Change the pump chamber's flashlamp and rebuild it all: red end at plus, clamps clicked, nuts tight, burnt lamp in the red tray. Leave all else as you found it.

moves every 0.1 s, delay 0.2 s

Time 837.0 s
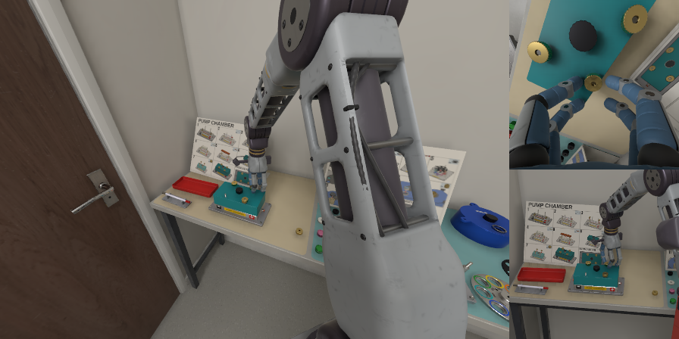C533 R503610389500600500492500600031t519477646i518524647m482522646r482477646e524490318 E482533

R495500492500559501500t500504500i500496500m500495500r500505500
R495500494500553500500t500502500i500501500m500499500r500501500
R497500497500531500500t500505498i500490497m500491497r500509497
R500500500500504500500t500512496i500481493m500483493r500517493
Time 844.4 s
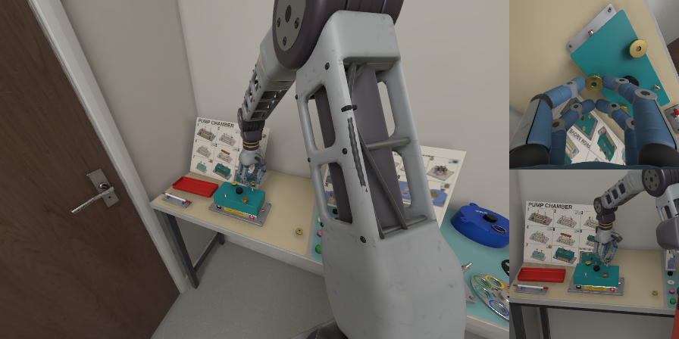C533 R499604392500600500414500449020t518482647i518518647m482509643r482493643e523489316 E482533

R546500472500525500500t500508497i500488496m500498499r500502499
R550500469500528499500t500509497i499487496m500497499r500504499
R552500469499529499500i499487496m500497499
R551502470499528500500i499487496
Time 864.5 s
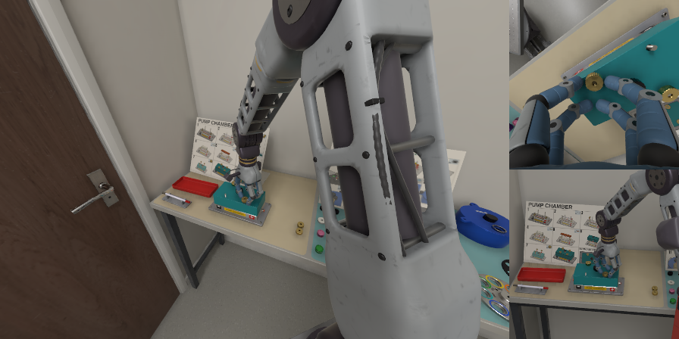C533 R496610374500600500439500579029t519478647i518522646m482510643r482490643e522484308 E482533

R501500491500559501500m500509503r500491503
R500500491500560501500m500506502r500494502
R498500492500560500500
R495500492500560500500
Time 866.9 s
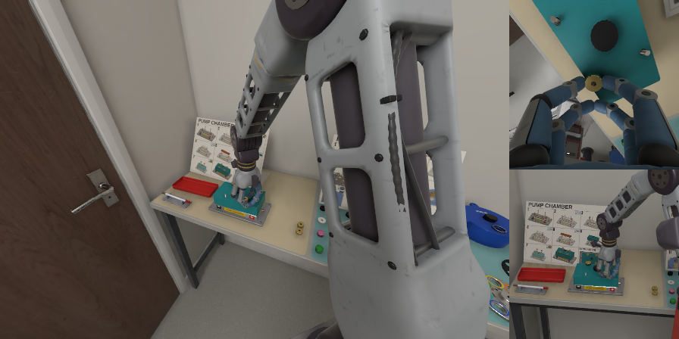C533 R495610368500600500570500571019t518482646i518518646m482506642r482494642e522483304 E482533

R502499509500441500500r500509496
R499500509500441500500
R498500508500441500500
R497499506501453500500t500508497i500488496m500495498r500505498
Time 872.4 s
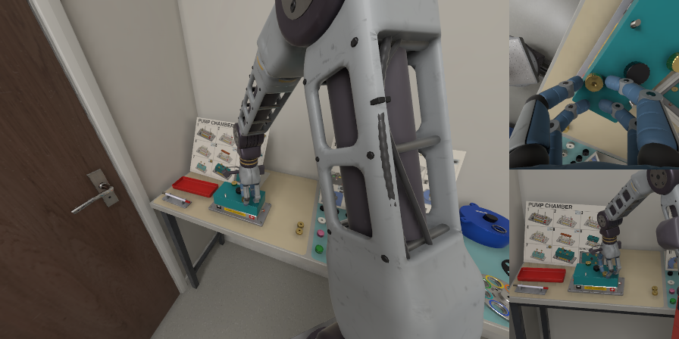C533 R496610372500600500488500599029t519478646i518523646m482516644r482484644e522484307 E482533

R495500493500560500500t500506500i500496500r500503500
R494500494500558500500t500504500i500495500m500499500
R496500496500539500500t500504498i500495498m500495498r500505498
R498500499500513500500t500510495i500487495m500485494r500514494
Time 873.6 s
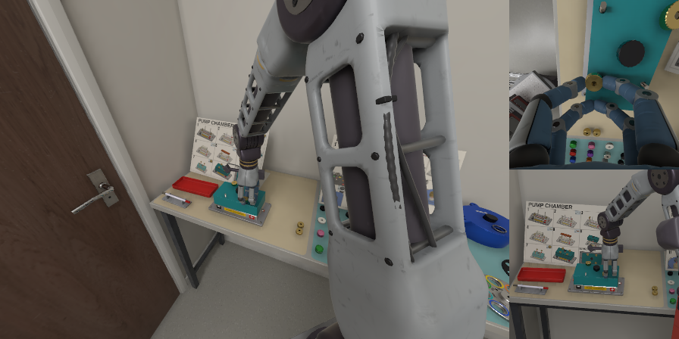C533 R496610371500600500513500599019t518483646i518518646m482506642r482494642e522483306 E482533

R497500505500460500500
R499498502500484500500r500508496
R500497500t501512495i500483493m500492496
R500497500
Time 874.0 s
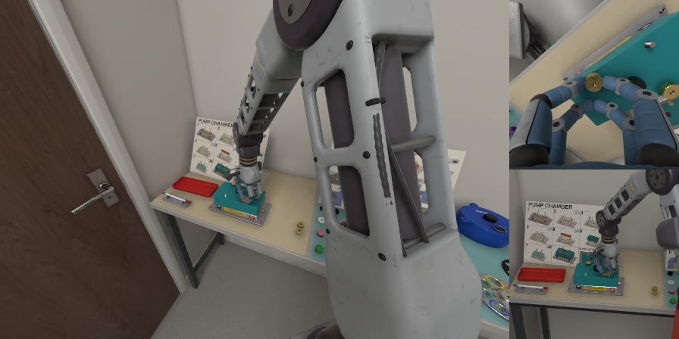C533 R496610374500600500440500580020t518483646i518518646m482506643r482494643e522484308 E482533

hold
hold
R501491499
R504483499500499500500
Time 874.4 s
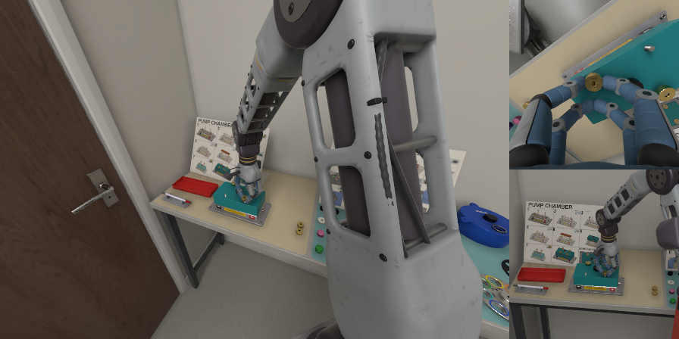C533 R496609374500600500438500578020t519483646i518518646m482506643r482494643e522484307 E482533

R512485499500497500500
R521492499500494500500
R532496498500491500500
R542499497500489500500
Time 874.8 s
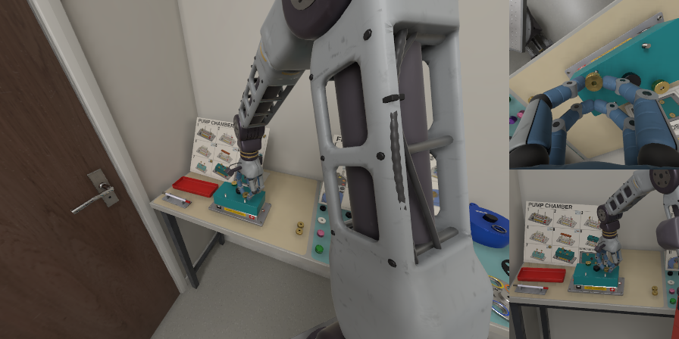C533 R498604374500600500436500577020t519483646i518518646m482506643r482494643e524482304 E482533

R551500496500486500500
R556500495500484499500
R558500496500484499500
R556502496500485499500
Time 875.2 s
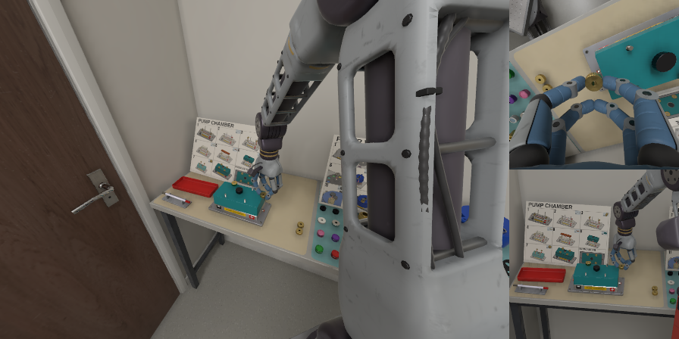C533 R515603373499600500424500565020t519483646i518518646m482506643r482494643e532480301 E482533

R550510496500487499500
R541518497500488499500
R530528498500491500500
R520535499500495500500
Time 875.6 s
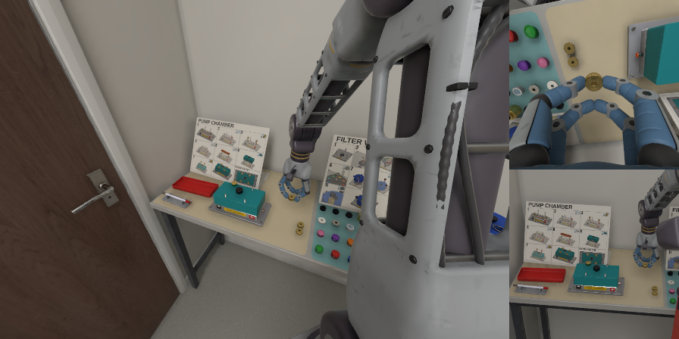C533 R537604371500600500413500549020t519483646i518518646m482506643r482494643e540479300 E482533

R511537499500497499500
R504535500
R500530500i501483493
R500524500i501482493
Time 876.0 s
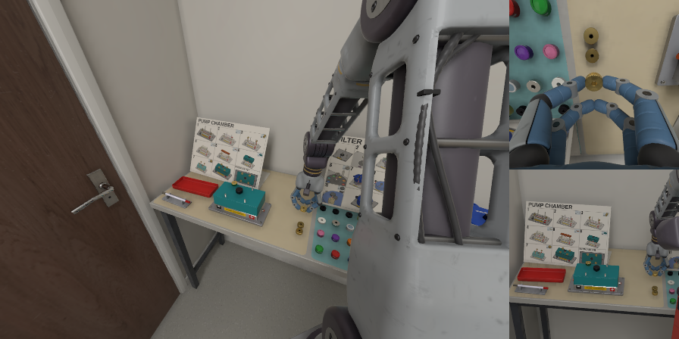C533 R549619370500600500407500538020t519483646i518518646m482506643r482494643e544483309 E482533

R500516500i501482493
R500511500t499509497i501487495m500494497r500506497
R500505500t500503499i500495499m500498499r500502499
R500502500t500499500i500501500m500501500r500499500
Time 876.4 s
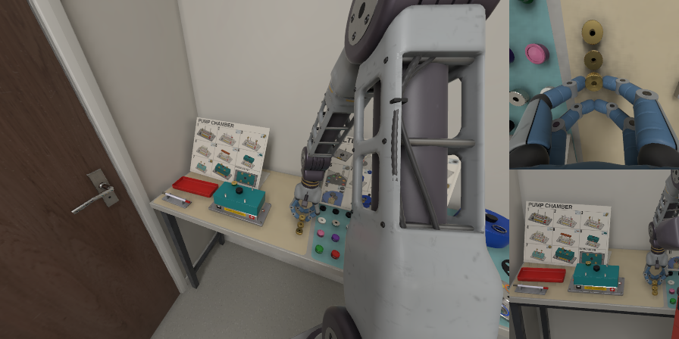C533 R549630370500600500407500538020t519483646i518518646m482506643r482494643e545488318 E482533

hold
Ri500501500m500501500r500499500
Rt500499500m500501500
Rt500497500i500503500m500503500r500497500
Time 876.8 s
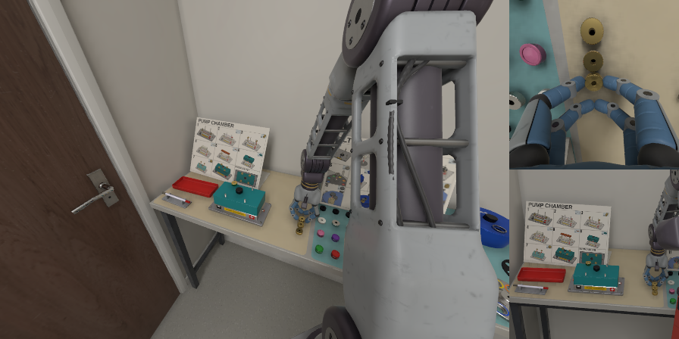C533 R549631370500600500407500538023t519481646i518519646m482507643r482493643e545489319 E482533

Rt500494500i500506500m500509502r500491502
Rm500513503r500487503
Rt500498500i500503500m500512502r500488502
Rt500501500i500500501m500508501r500492501
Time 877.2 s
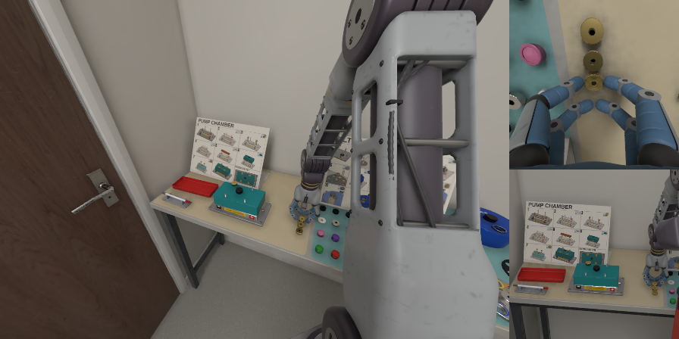C533 R549631370500600500407500538029t519478647i518523646m482511643r482489643e545489319 E482533

Ri500498500m500505501r500495501
hold
Ri500499500
hold
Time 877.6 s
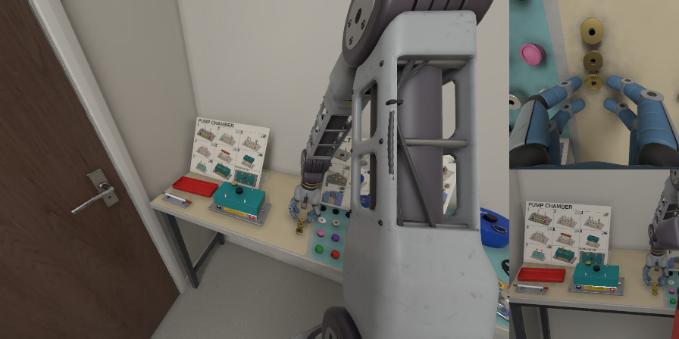C533 R549631370500600500407500538033t519476647i518525647m482523646r482477646e545489319 E482533

R500498500
R500489500
R500478500
R499465500
R497458501500501500500
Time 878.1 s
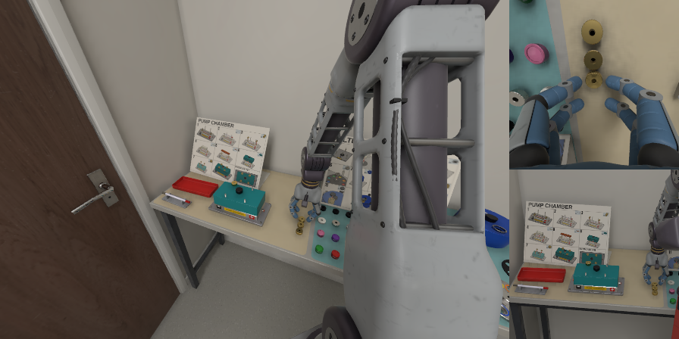C533 R549628370500600500407500538032t519476647i518524647m482524646r482476646e545488317 E482533

R491456503500504500500
R483461507499507500500
R472470512499512500500
R462480517500516501500
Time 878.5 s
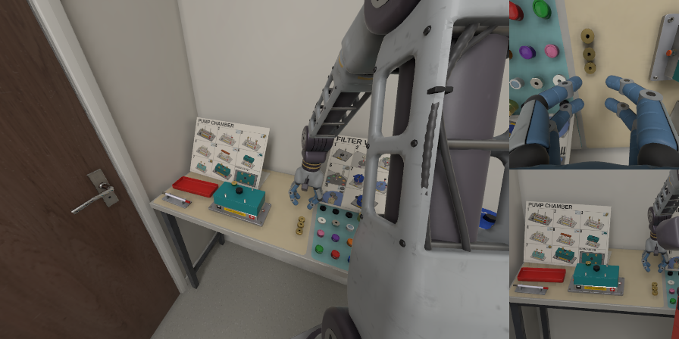C533 R546610371500600500409500541032t519476647i518524647m482524646r482476646e543481305 E482533

R453490521500519501500
R447497523500522500500
R444500524500523500500
R444500524501524501500
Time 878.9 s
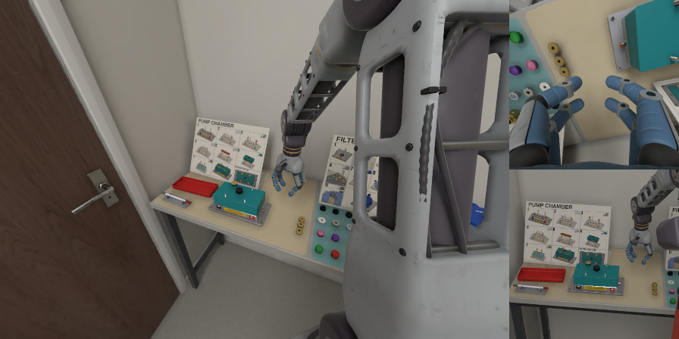C533 R529603379500600500422500563032t519476647i518524647m482524646r482476646e537481304 E482533

R444501524501524501500
R445500523500523501500
R449500521500521501500
R455501519500519501500
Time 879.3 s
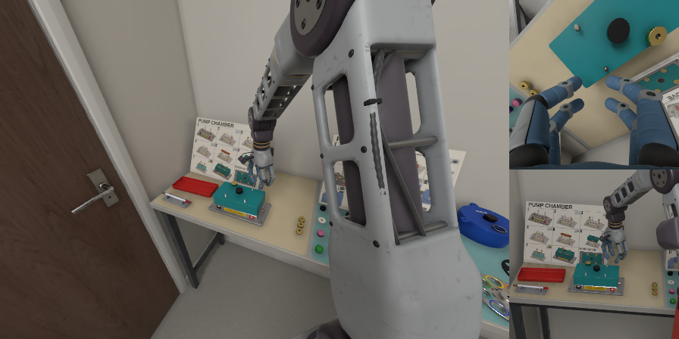C533 R504603389501600500449500586032t519476647i518524647m482524646r482476646e527486312 E482533

R465503515500515500500
R476506511501510500500
R487512506501506501500
R494517503t500502500i500498500m500499500r500501500
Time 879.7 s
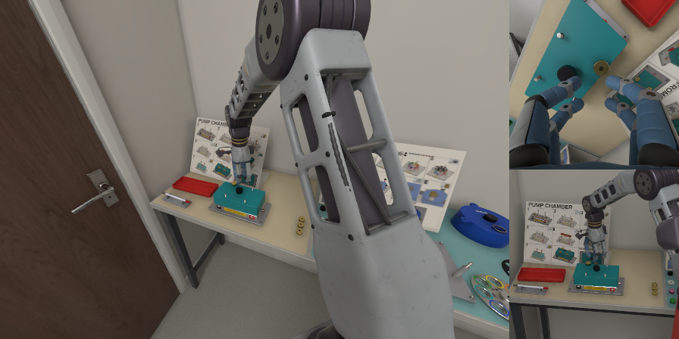C533 R486604397501600499473501596032t519476647i518524647m482524646r482476646e517493320 E482533

R498516501t500505500i500495500m500495500r500504500
R500511500i500495500
R501506500t500505500i500495500m500495500r500504500
R500503500t500505500i500495500m500495500r500504500
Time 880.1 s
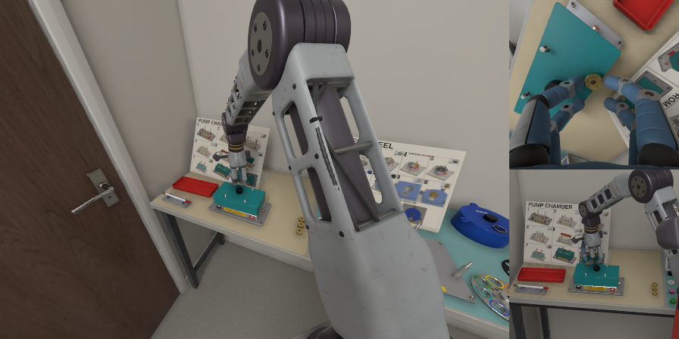C533 R484610398500600500476500597026t519480647i518521647m482521646r482478646e514496323 E482533

Rt499500500i500499500m500495500r500504500
Ri500500499r500504500
Rt500513495i500482493m500485494r500515494
Rt501526488i500466482m500470483r500530484
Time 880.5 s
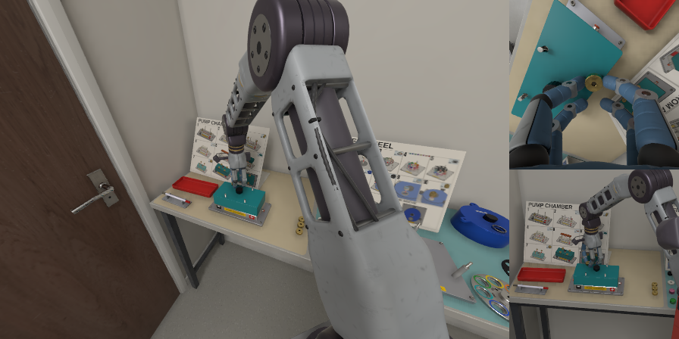C533 R484611398500600500476500597023t518481647i518519647m482516646r482483646e514497324 E482533

R500500500500496500500t501534481i500455471m500462473r500538474
R498500503500476500500t500531483i500458474m500472481r500528481
R496499507500454500500t500529485i500459476m500475484r500526484
R494499507500444500500t499527486i500461478m500477486r500524486
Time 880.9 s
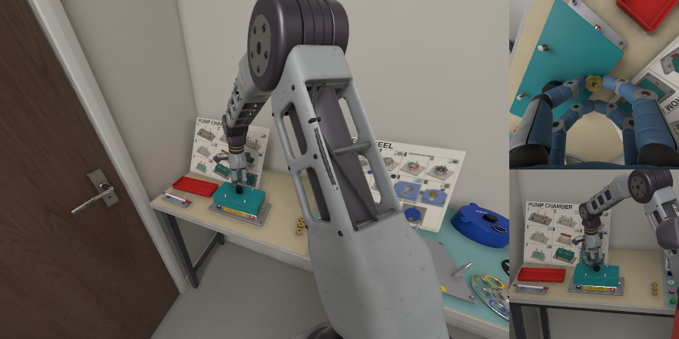C533 R484611398500600500469500595018t519484646i518518646m482504641r482495641e514497324 E482533

R493499506500442500500t500527487i500462480m500478487r500523487
R492499504500442499500t500526487i500464480m500479487r500521487
R491499503500442499500t500525488i500465481m500479488r500520488
R490499500500442500500t500524488i500466482m500481489r500519489
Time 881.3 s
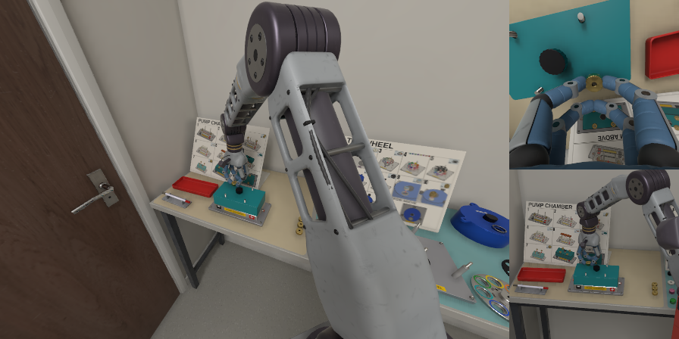C533 R481611401500600500409500542018t518484646i518518646m482505642r482495642e513499326 E482533

R491499498500441500500t500523489i500467483m500482490r500518490
R491499496500441500500i500468484
R492499495500442500500r500517490
R494499493500442500500
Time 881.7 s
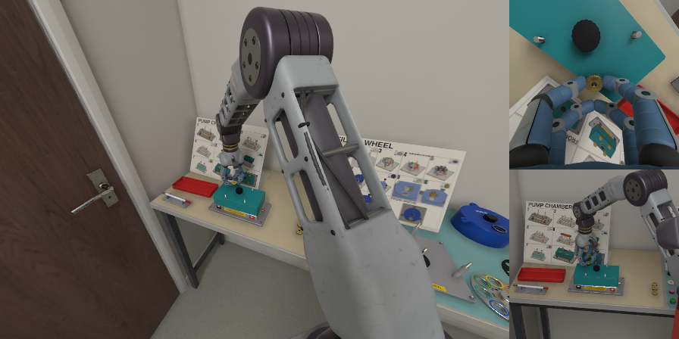C533 R478611401500600500410500457019t519483646i518518646m482505642r482494642e511500326 E482533

R495499492500442500500t500522490i500469485m500483491r500517491
R497499491500442499500r500516491
R499499491500446499500t500517493i500476490m500487493r500512494
R500499494500464500500t500506498i500491497m500495498r500504498
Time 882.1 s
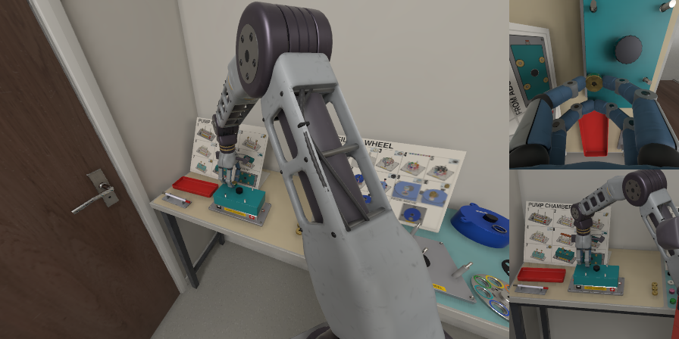C533 R475611398500600500475500403019t519483646i518518646m482505642r482494642e510499325 E482533

R500499497500484500500t500500499i500501500m500500499r500499500
Rt500500499m500501500
Rt500500499i500501500
Rm500501500r500500499
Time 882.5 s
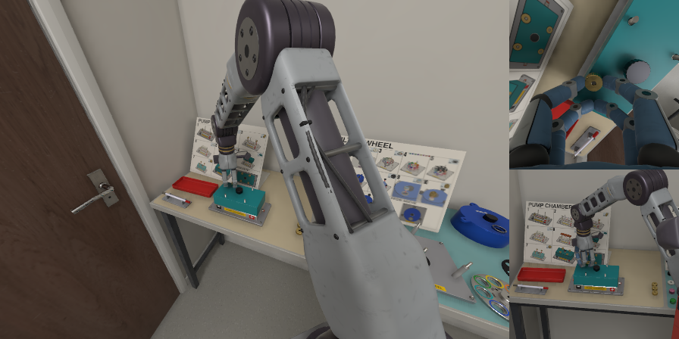C533 R475611396500600500519500402022t519481647i518519647m482506642r482493643e510498323 E482533

Rt500498500i500502500m500502500r500498500
Rt500495500i500505500m500509502r500491502
R500500502500509500500t499495500i500504500m500512503r500489503
R500500505500531500500t499498500i500502500m500512503r500489503
R501500508500551500500t500501500m500508502r500492502
R503500509500558500500m500505501
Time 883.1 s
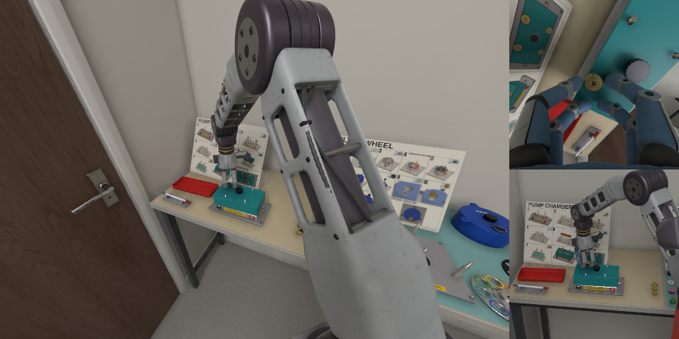C533 R475611396500600500514500401031t519476646i518523647m482514644r482486644e510498323 E482533

R504500508500559501500t500501500m500503501r500497501
R506500506500559501500
R507500505500559500500
R508500504500559500500
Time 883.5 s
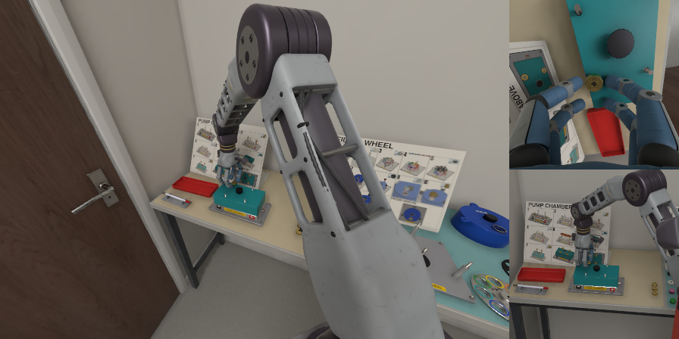C533 R476611399500600500447500415031t519477646i518524647m482521646r482478646e510499325 E482533

R509500502500558500500
R509499500500558500500
R508500498500559500500t500502500i500497500m500497500r500502500
R508500496500559501500t500504500i500495500m500495500r500504500
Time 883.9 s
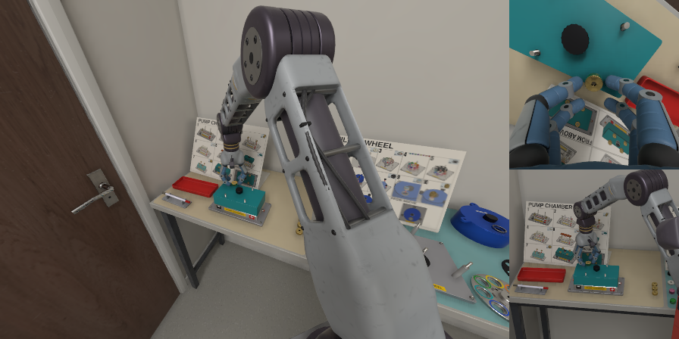C533 R480611401500600500400500498031t518477646i518524647m482523647r482477646e512499326 E482533

R507500494500559501500t500504500i500495500m500495500r500504500
R505500493500559500500t500504500i500495500m500496500r500504500
R504500494500549500500t500502499i500496498m500497499r500503499
R502500496500526500500t500508497i500487495m500488495r500511496
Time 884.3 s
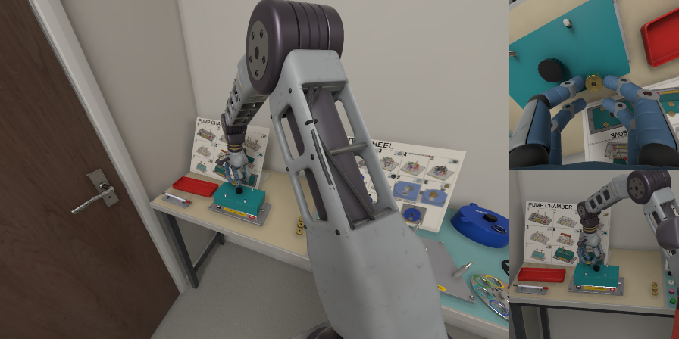C533 R483610399500600500435500576024t518480646i518520647m482519647r482480646e514498325 E482533

R500500500500498500500t500514494i500479491m500480491r500519492
R497500504500469500500t500516493i500476489m500480491r500520491
R496499507500450500500t500517493i500475489
R494499507500443500500
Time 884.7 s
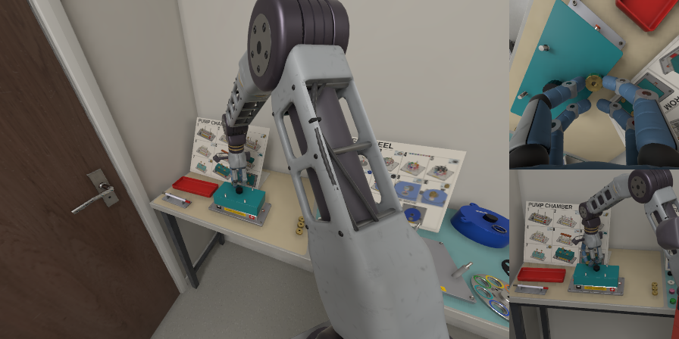C533 R484611398500600500474500596021t518482646i518518646m482511644r482487644e514497324 E482533

R493499505500442499500r500512495
R492499504500442499500
R491499502500442500500
R491499500500442500500
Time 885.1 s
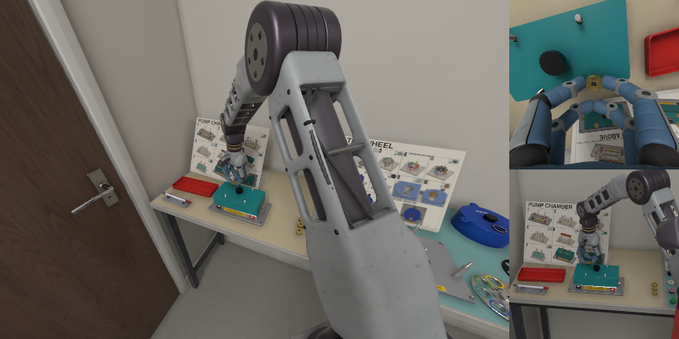C533 R481611401500600500411500545019t518483646i518518646m482505641r482494642e513499326 E482533

R491499498500442500500
R492499496500442500500
R493499494500442500500
R494499493500442500500
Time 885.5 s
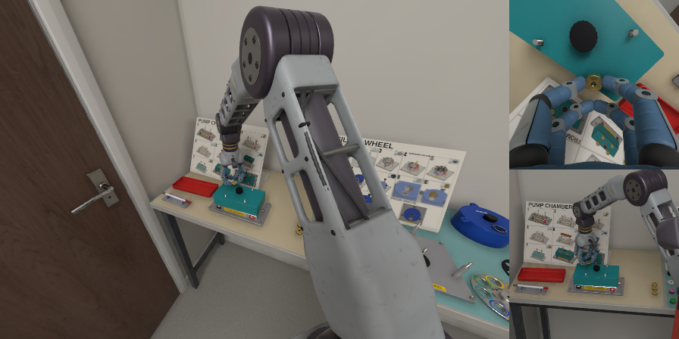C533 R478610401500600500408500461019t518482646i518517646m482505642r482494642e511500326 E482533

R496499492500442500500
R498499492500442499500
R499500492500450499500t500511496i500485495m500493497r500507497
R500499495500471500500t500502500i500497500m500499500r500501500
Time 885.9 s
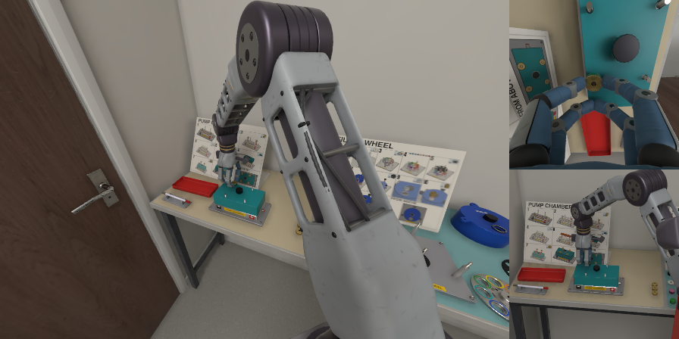C533 R475610398500600500471500404019t518482646i518517646m482505642r482494642e510498324 E482533

R500499498500489500500t500499500i500501500m500501500r500499500
hold
Rt500499499i500500499m500501499r500499499
Ri500500499
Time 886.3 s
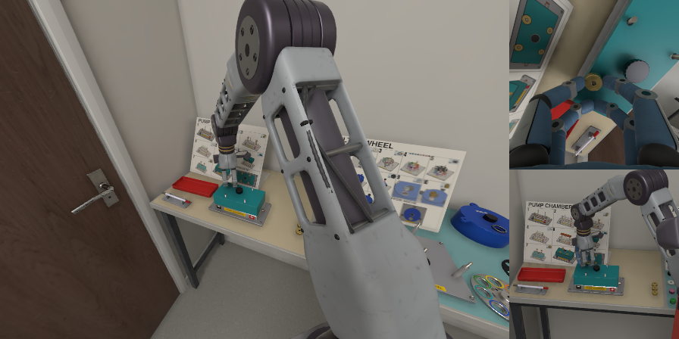C533 R475610396500600500519500402022t519481647i518519647m482506642r482493643e510497323 E482533

Rt500497500i500503500m500503500r500497500
Ri500504500
R500500502500513500500i500503500m500504501r500496501
R500500506500536500500i500501500m500509503r500491502
R502500509500553500500m500511503r500490503
R503500509500558501500m500510503r500491503
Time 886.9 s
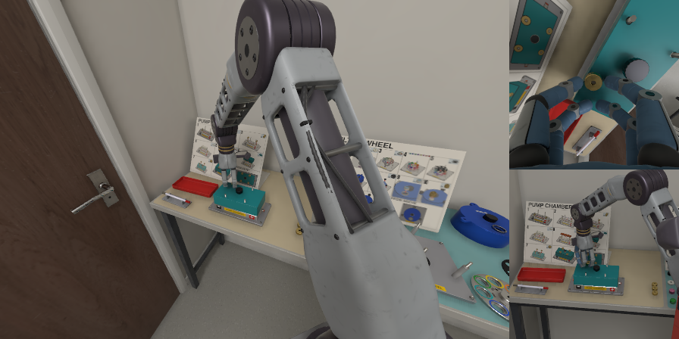C533 R475610396500600500512500401029t519477646i518523646m482510642r482489643e510498323 E482533

R504501507500559501500m500506502
R506501506500559500500r500497501
R507500505500559500500m500502501
R508499504500559500500
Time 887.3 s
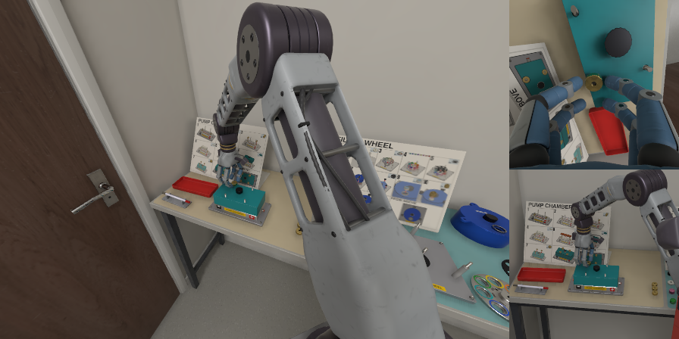C533 R476610399500600500434500425030t519477646i518523646m482521646r482479646e510499325 E482533

R509500502500559501500
R509500499500558501500
R508500497500558500500t500502500i500498500m500497500r500503500
R507500496500559500500t500504500i500496500m500495500r500504500
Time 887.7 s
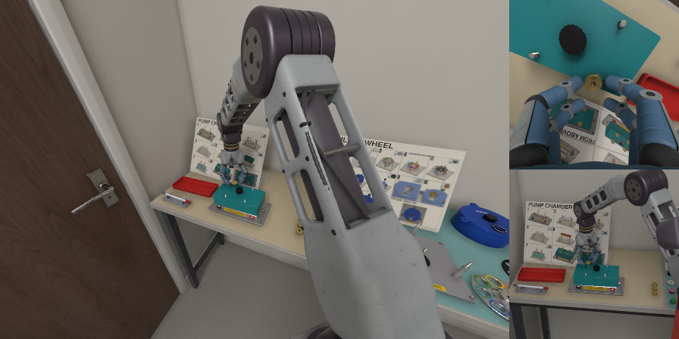C533 R480610401500600500400500503030t519477646i518523646m482522646r482478646e512499326 E482533

R507500494500559500500r500504500
R506500493500559500500t500504500i500496500m500496500r500504500
R503500494500545500500t500504500i500496500
R501500497500521500500t500505498i500492497m500492497r500508497
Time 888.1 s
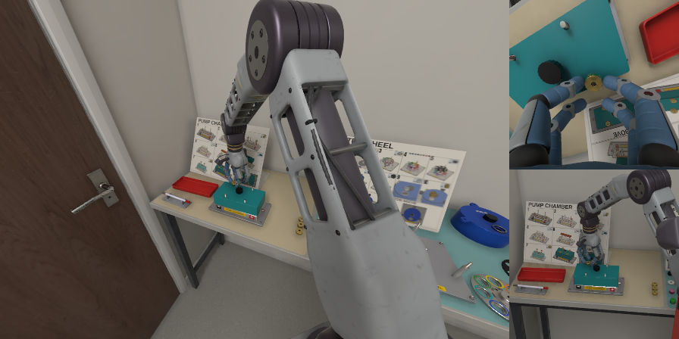C533 R483610399500600500439500579024t519480646i518520646m482519646r482481646e514498325 E482533

R499500501500491500500t500511495i500483493m500484493r500516493
R498500505500464500500t500516493i500476489m500478490r500521490
R496499507500448500500i500477490m500484493r500515493
R494499507500442500500t500516494i500476490m500488495r500512495
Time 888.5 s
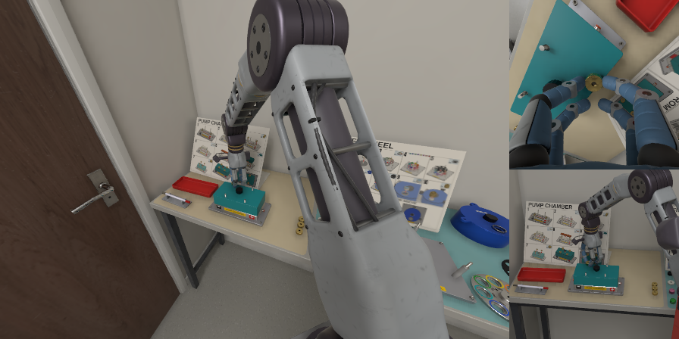C533 R484610398500600500468500595020t519482646i518518646m482510644r482490644e514497324 E482533

R493499505500442500500
R492499503500442500500m500488494
R491500501500442500500
R491500500500442500500i500477491m500489495r500511495
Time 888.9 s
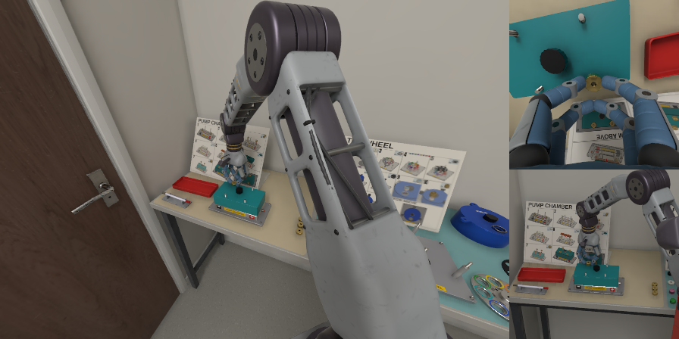C533 R482610400500600500414500550019t519482646i518517646m482505642r482494642e513499326 E482533

R491499498500442500500t500515494i500479491m500490495r500510495
R492499496500442499500t500514495i500480492m500491496r500509496
R493500494500442499500m500492496r500508496
R495500493500442500500t499513495i500481493r500507497
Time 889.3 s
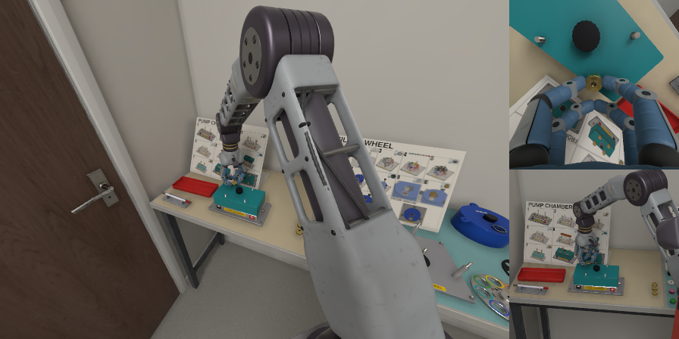C533 R477610401500600500410500457019t519482646i518518646m482505642r482494642e511499326 E482533

R496500492500442500500t499512495i500483493m500494497r500506497
R498500492500442500500i500484494m500495498r500505498
R499500493500454500500t500506498i500492497m500497499r500503499
R500500496500475500500t501500500i500499500m500499500r500501500
